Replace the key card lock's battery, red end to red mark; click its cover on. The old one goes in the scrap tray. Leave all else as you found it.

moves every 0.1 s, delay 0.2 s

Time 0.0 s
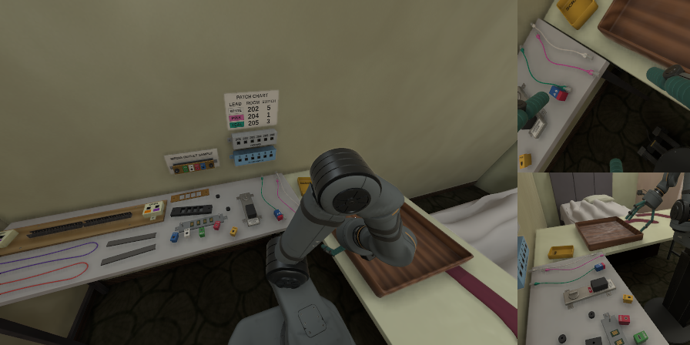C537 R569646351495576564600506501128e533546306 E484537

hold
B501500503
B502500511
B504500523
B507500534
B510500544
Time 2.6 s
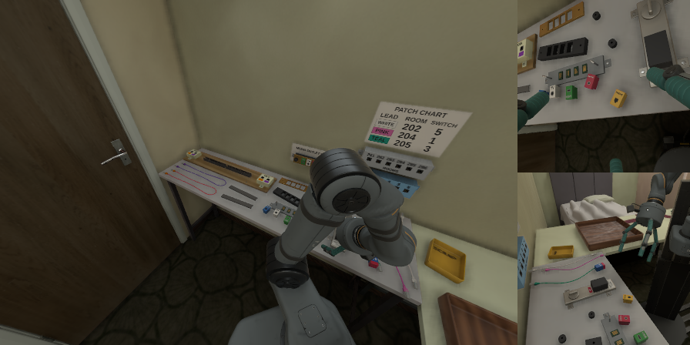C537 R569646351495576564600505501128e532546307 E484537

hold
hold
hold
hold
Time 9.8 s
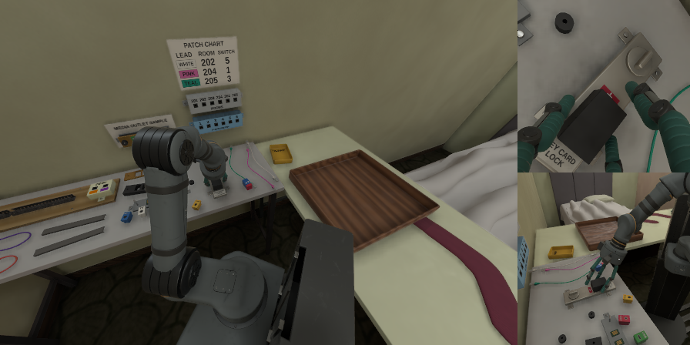C543 R444652402481586547467450580074e451551322 E431544

R499500500500500500460
R499500500500500500460
R500500500500500500460
R500500500500500500460
R500500500500500500460
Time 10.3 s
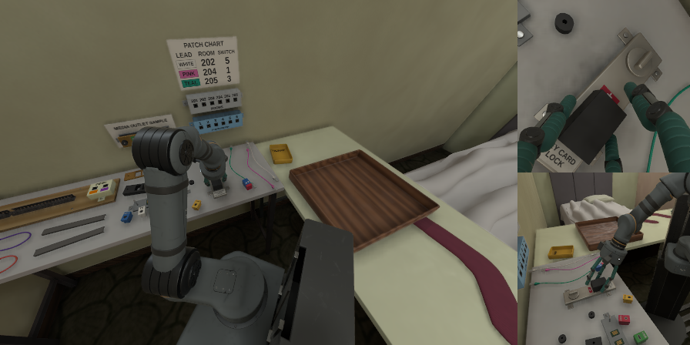C543 R444652402481586547467450580070e451551322 E431544

R500500501500500500460
R500500501500500500460
R500500501500500500460
hold
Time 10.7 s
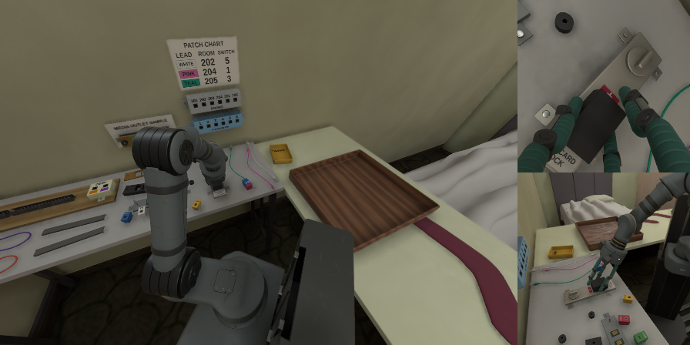C543 R444652402481586547467450580053e451551322 E431544

hold
hold
hold
hold
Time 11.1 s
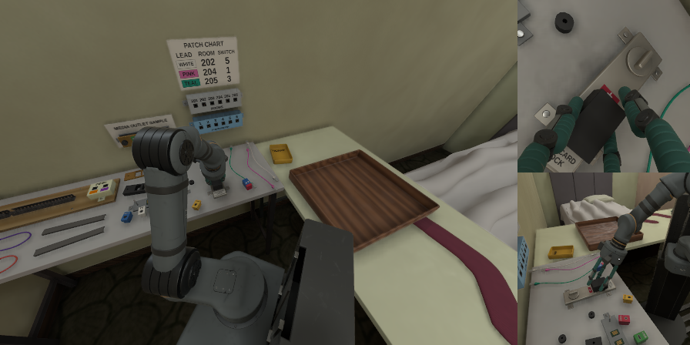C543 R444652402481586547467450580053e451551322 E431544

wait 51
R499497501
R499495501
R500493501
R500491501
R500486501
R500483500
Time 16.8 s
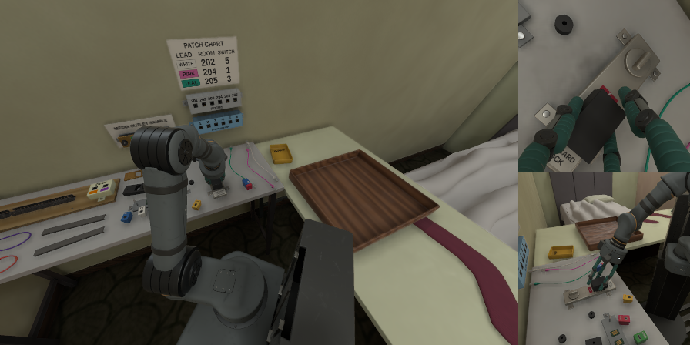C543 R444651402481587546467450580053e451550321 E431544

R501481500
R498483498
R485488492
R470493486
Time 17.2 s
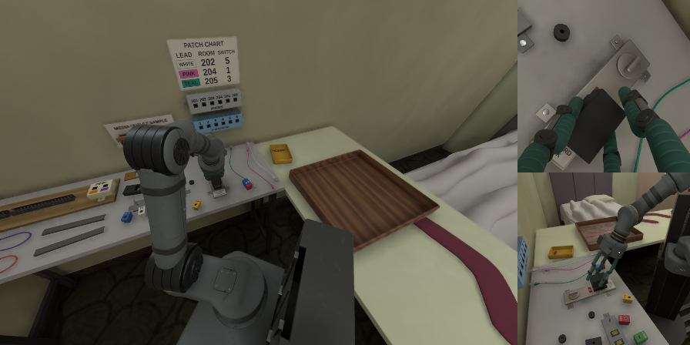C543 R444644402481586547467450580053e451548318 E431544

R461498481
R460502479
R470516484
R482531491499500501500e492512506
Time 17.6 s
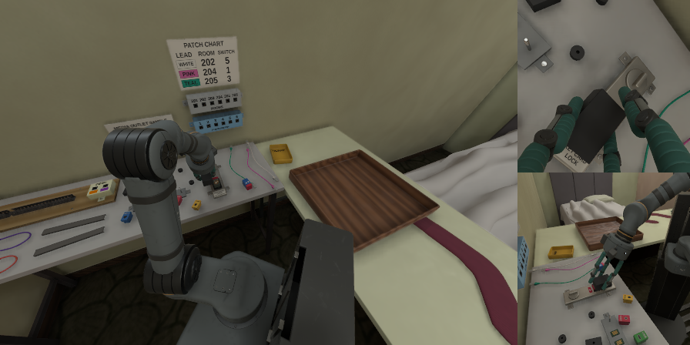C543 R433640397481586547467450580053e447546311 E431544

R492534497e495515513
R498528499e498510512
R501519499e499507508
R501513500
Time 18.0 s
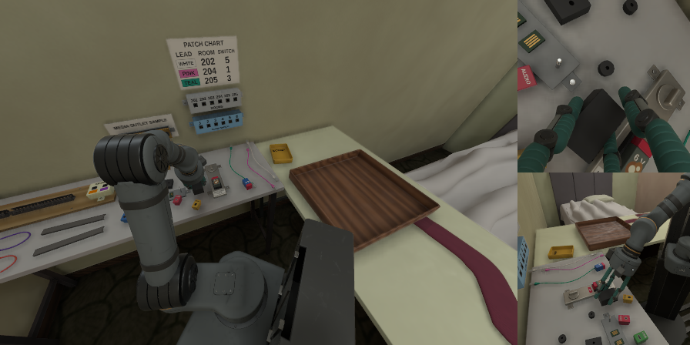C543 R424650392480587546468450581053e443549312 E431544

R500505500
hold
hold
hold
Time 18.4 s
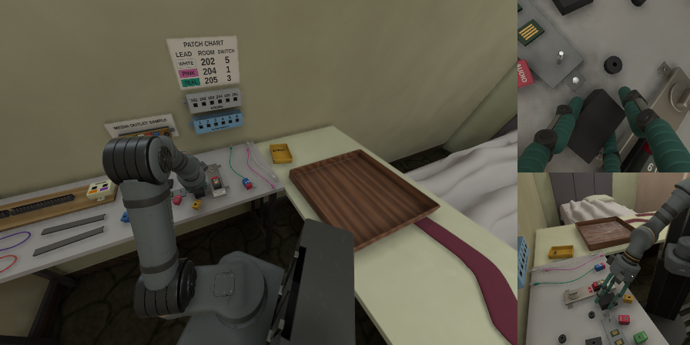C543 R424656392481586546468450580053e442552314 E431544

hold
hold
hold
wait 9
R500502500500500500518
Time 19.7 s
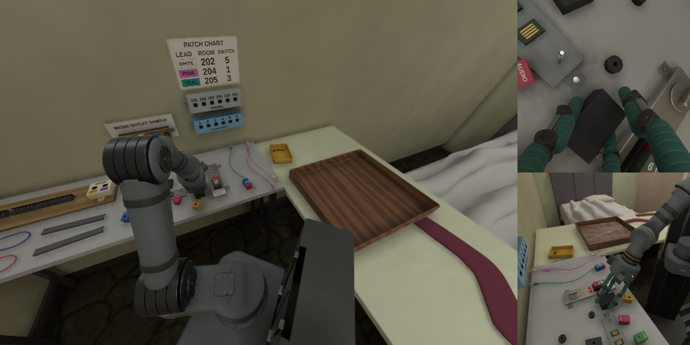C543 R424656392481586546468450580053e442552314 E431544

hold
hold
hold
hold
hold
